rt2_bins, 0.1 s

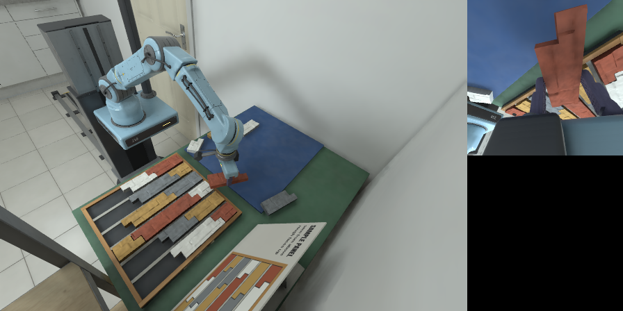R 691 60 89, 0 -1 -100, 88 -47 1, 49. Camera 1012 -289 700, -43 52 -74, 72 69 7

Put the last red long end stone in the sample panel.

0 129 108 128 128 128 136 115
